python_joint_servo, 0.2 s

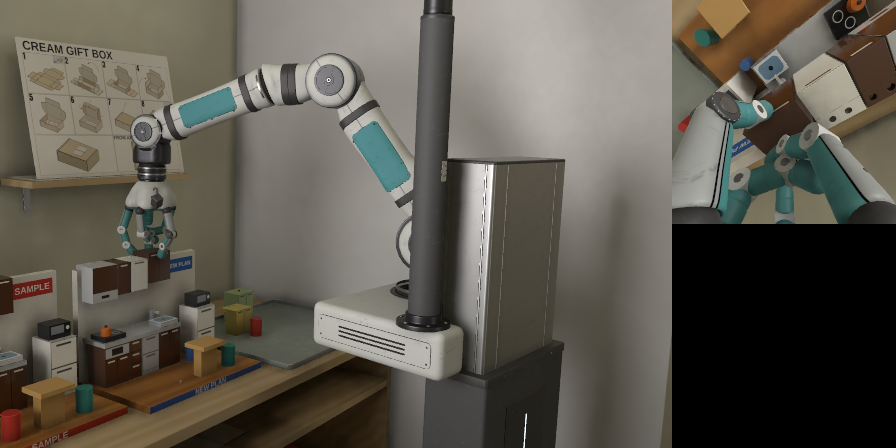R joints -28 27 83 -1 68 19, 587 279 260, 2 0 -100, 99 15 2, 53, tips 0 -30 147, -13 4 121, 21 31 148, -21 30 148, 20 7 93. Torso joints 636. Base. Camera -687 1110 534, 66 -74 -14, -74 -67 3
arm.servo_j([-0.490, 0.475, 1.457, -0.012, 1.186, 0.339])
arm.gripper.move(0.053)
arm.move_thumb(0.000, -0.030, 0.147)
arm.move_index(-0.013, 0.004, 0.121)
arm.move_middle(0.021, 0.031, 0.148)
arm.move_ring(-0.021, 0.030, 0.148)
arm.move_little(0.020, 0.007, 0.093)
torso.move(0.636)
base.move(0.000, 0.000, 0.000)

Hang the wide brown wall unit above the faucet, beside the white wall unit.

arm.servo_j([-0.494, 0.477, 1.465, -0.020, 1.171, 0.347])
arm.gripper.move(0.038)
arm.move_thumb(0.000, -0.012, 0.138)
arm.move_index(-0.015, 0.005, 0.119)
arm.move_middle(0.015, 0.017, 0.144)
arm.move_ring(-0.017, 0.018, 0.144)
arm.move_little(0.020, 0.007, 0.094)
